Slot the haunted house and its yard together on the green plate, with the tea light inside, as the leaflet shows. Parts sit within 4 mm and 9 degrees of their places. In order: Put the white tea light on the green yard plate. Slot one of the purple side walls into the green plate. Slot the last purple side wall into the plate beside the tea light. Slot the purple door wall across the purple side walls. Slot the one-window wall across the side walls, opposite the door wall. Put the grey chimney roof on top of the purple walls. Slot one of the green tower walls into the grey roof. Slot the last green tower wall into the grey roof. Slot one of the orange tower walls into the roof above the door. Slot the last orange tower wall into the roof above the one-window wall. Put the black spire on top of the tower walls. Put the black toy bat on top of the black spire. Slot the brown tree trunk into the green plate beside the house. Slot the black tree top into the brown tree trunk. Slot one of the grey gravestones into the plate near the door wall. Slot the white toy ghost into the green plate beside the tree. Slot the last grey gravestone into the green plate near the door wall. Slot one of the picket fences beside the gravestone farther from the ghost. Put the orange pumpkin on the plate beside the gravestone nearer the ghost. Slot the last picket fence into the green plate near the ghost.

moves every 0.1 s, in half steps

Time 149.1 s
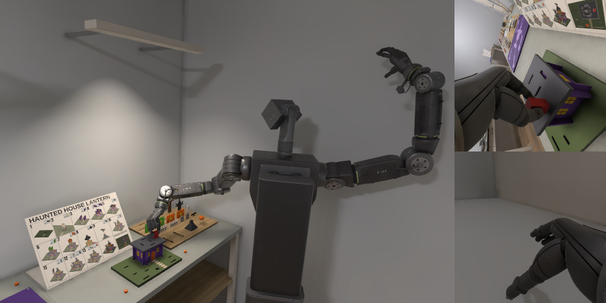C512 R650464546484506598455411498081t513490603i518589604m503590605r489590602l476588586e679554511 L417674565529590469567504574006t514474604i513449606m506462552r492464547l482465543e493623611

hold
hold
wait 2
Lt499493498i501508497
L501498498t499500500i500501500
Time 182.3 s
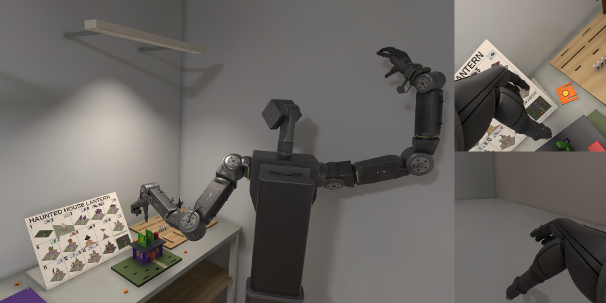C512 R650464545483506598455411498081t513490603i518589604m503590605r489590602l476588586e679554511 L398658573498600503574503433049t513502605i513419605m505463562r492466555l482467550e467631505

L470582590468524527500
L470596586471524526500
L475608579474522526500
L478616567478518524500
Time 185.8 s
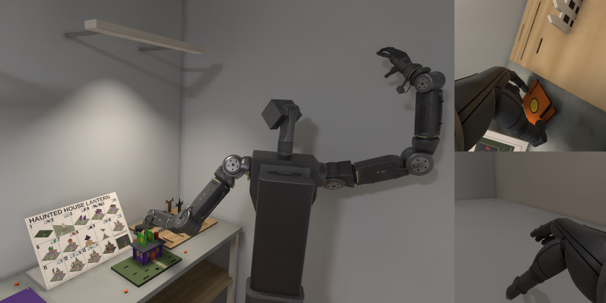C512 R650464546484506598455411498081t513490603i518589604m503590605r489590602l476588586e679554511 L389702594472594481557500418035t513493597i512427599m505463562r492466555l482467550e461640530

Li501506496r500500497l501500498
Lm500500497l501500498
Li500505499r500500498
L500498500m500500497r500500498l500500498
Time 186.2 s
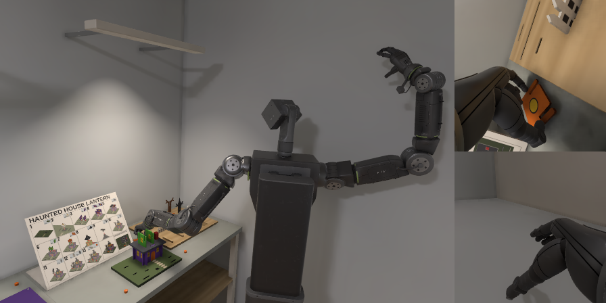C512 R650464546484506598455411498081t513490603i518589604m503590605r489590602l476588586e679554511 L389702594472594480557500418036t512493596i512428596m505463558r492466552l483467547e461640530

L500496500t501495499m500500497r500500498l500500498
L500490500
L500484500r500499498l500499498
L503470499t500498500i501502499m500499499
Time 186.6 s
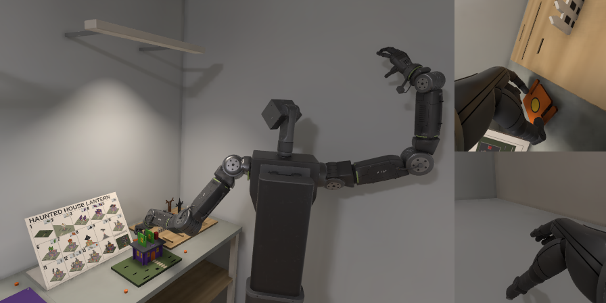C512 R650464546484506598455411498081t513490603i518589604m503590605r489590602l476588586e679554511 L389701594472594480558500418029t513489595i513432596m505463555r492466550l482467545e461640530

L509458501500502500500
L531450501500508500500t500504498i500496498m500500508r500500506l500501506
L557448501500516500500t500502500i500498500m500501507r500501506l500501505
L589454503500524500500t500499500i500501500m500501503r500500502l500500502
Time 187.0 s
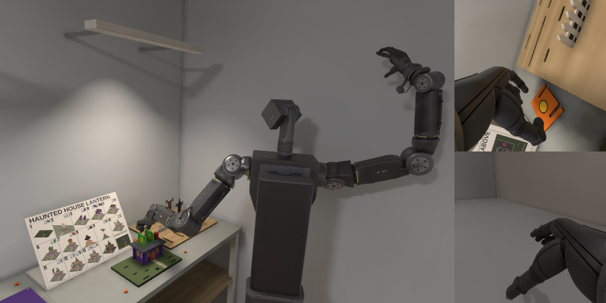C512 R650464546484506598455411498081t513490603i518589604m503590605r489590602l476588586e679554511 L392695594471594481555500417031t513490594i513431595m505463558r492466552l482467547e462638524

L615464503500532500500t500502500i500498500m500500502r500500502l500500502
L629476503500536500500t500499500i500501499m500500501r500500501l500500501
L636484503501536498500t500498500i500502499m500500499r500500499l500500499
L636492503501536498500m500500497l501500498
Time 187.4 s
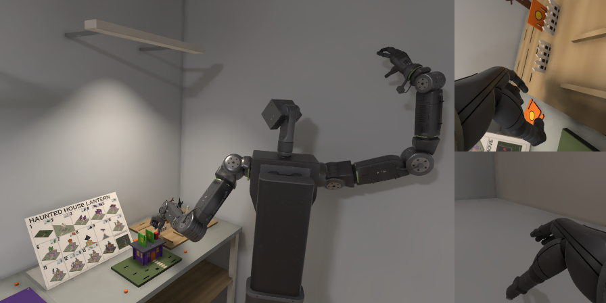C512 R650464545484506598455411498081t513490603i518589604m503590605r489590602l476588586e679554511 L413688595467594487538501407030t513490594i513431594m505464561r492466555l482467549e468637513

L638498504499538497500t500498500
L638504504499540497500m500500497r500500498l501499498
L637508506499540497500m500500497r500500498l500500498
L637512506501538498500r500500498
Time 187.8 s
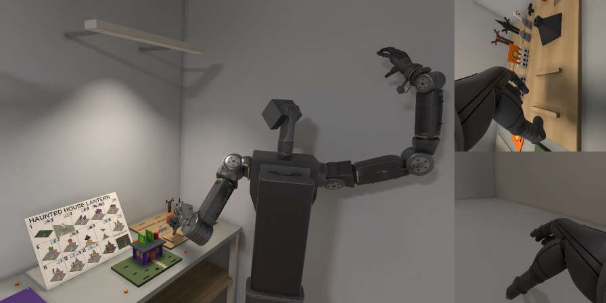C512 R651464545484506598455411498081t513490603i518589604m503590605r489590602l476588586e679554511 L436688596466594494516500401027t513488594i513433594m505464557r492466552l483466546e475636505

L635516505501538498500m500500498r500500498l500500498
L635522505501538498500m500499498r500499498
L633526505501538498500l500499499
L623530506499536497500l500499499e519500489
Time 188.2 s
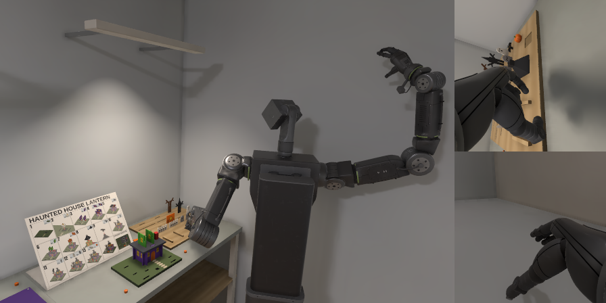C512 R651464545484506598455411498081t513490603i518589604m503590605r489590602l476588586e679554511 L459691597465594502495501400028t513488594i513433594m505463554r492465549l482466544e481635501

L607534505499530497500r499499499e502496497
L577536502499522497500e494498501
L548536503500514500500e497502505
L523528501e499504504
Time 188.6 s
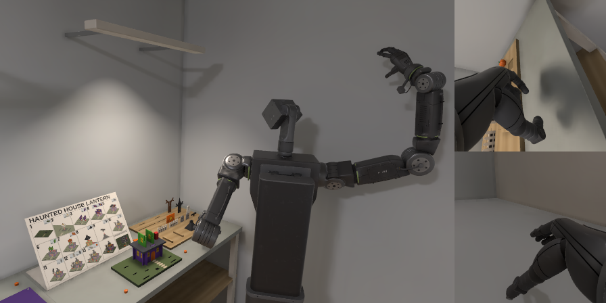C512 R651464545484506598455411498081t513490603i518589604m503590605r489590602l476588586e679554511 L473697597466594507481500402028t513488594i513433594m505463554r491465548l482466544e482636501

L509516501500504500500e499502502
Le499500502
hold
hold
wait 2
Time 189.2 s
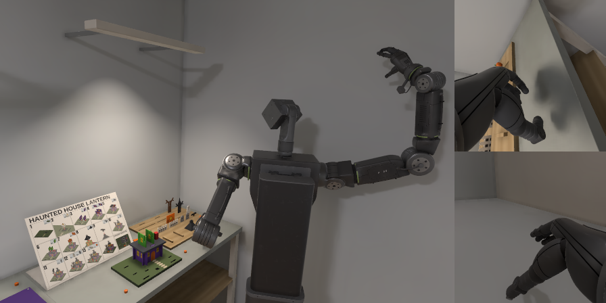C512 R651464545484506598455411498081t513490603i518589604m503590605r489590602l476588586e679554512 L475699597466594508479500402028t513488594i513433594m505463554r491465548l482466544e482636501

hold
L497502501
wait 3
Li500499501
Lt500504505i499494507m500500501
Lt502511509i499486510m500501504r500500502l500500501
Lt500518509i500481509m500500505r500500503l500500502
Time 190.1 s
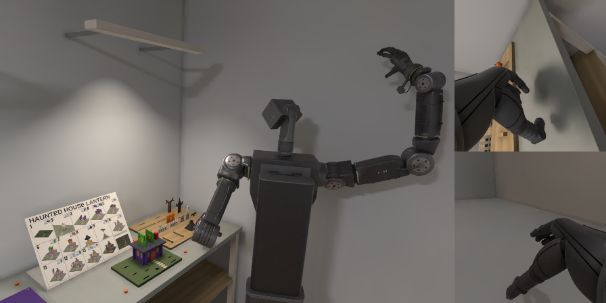C512 R651464545484506598455411498081t513490603i518589604m503590605r489590602l476588586e679554512 L474699597466594508479500402035t513492599i512427601m505463555r491465549l482466544e482636501

Lt500518505i500485504m500500505r500501503l500501503
Li501493500m500500505r501503504l500502505
Li500498499r500502503
Lt499502499r500501503
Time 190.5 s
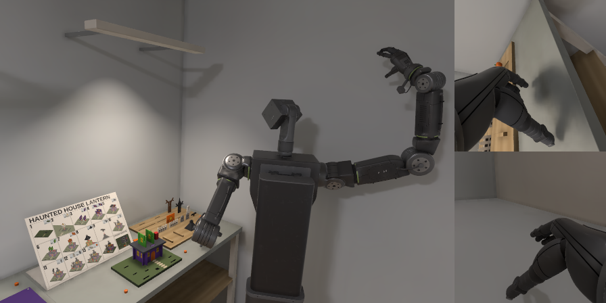C512 R651464545484506598455411498081t513490603i518589604m503590605r489590602l476588586e679554512 L474699597466594508479500402059t513509604i513412604m505463561r492467553l482467548e482636501

Li500499500
Ll501500501
Lr500499501
hold
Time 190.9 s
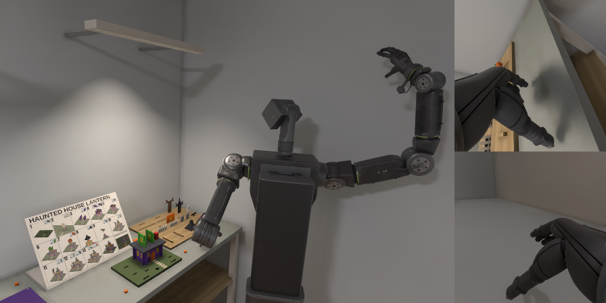C512 R651464545484506598455411498081t513490603i518589604m503590605r489590602l476588586e679554512 L474699597466594508479500402061t512510603i513411604m505463562r492467555l482468550e482636501

L492494502500498500500t500493501i500504501
L478482500500494500500i500504501
L452474500498486499500
L422470499500478500500t500495501i500504501
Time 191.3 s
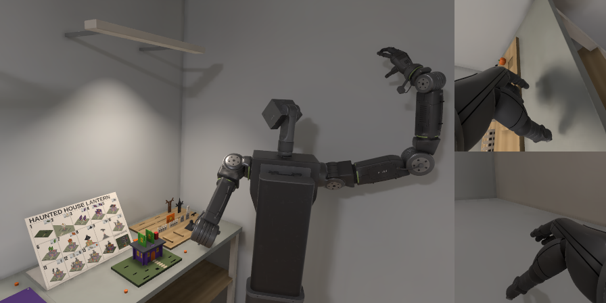C512 R651464545484506598455411498081t513490603i518589604m503590605r489590602l476588586e679554512 L470696597466594506484500401052t512504604i513415605m505463562r492466555l482468550e481635501

L394470498500470500500t500499500
L375474498500466500500
L368480498500464500500t500501500i500501500
L362484499500462500500
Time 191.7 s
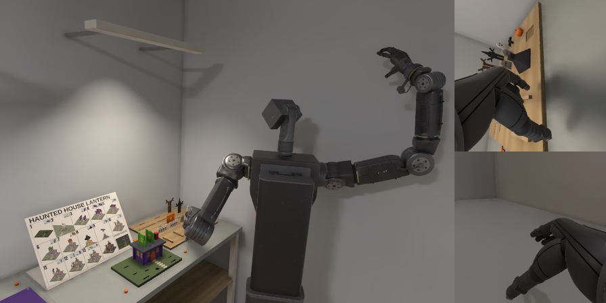C512 R651464545484506598455411498081t513490603i518589604m503590605r489590602l476588586e679554512 L452692596466594500500500400050t513503604i513418606m505463562r492466555l482468550e476633502

L362488499501460503500
L361490498501460503500
L362494496499460502500
L359496497500460500500
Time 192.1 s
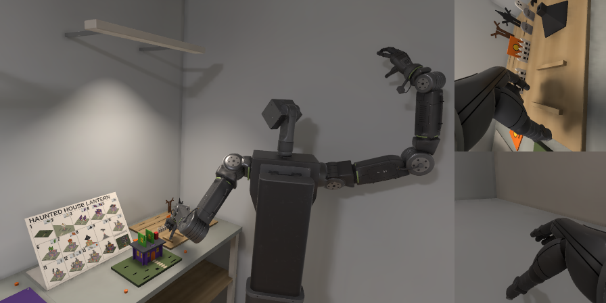C512 R651464545483506598455411498081t513490603i518589604m503590605r489590602l476588586e679554512 L426690596467594491526500403050t512503604i513418605m505463562r492466555l482468550e470634507

L359498497499460502500
L359502497499460502500
L364506497499462502500
L371512497500464500500
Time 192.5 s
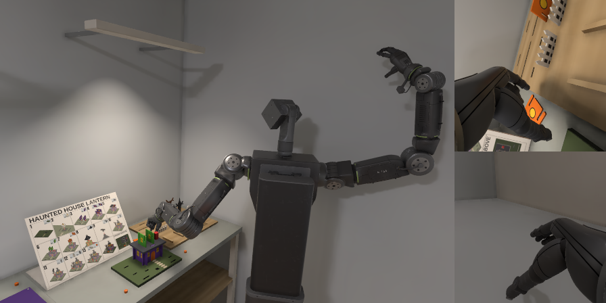C512 R650464546483506598455411498081t513490603i518589604m503590605r489590602l476588586e679554512 L403691595470594484547500411050t512503604i513418605m505463562r492466555l482468550e463635516

L392518497500470500500
L418524497501476503500
L451522499
L474516500499492502500
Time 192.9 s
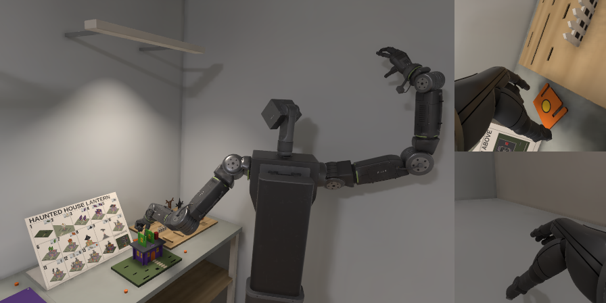C512 R650464546483506598455411498081t513490603i518589604m503590605r489590602l476588586e679554512 L390694594473594481558500418050t512503604i513418605m505463562r492466555l482468550e459636525

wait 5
L502500501
hold
hold
L502506501
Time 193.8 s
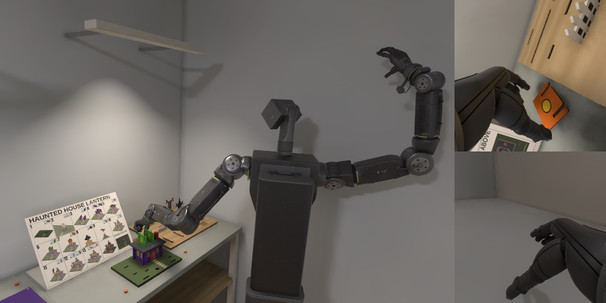C512 R650464546484506598455411498081t513490603i518589604m503590605r489590602l476588586e679554512 L390695594473594480558500419050t512503604i513418605m505463562r492466555l482468550e459636527

L501516503502498501500
L501526503
L501530503
L501528503499498502500
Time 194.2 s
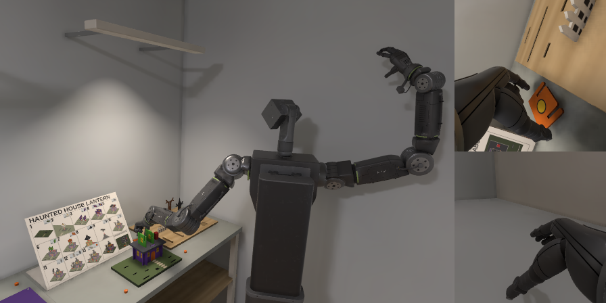C512 R650464546484506598455411498081t513490603i518589604m503590605r489590602l476588586e679554512 L390699595472594480559500419050t512503604i513418605m505463562r492466555l482468550e460638528

L501520503
L500512500
L500506500500500500500
hold
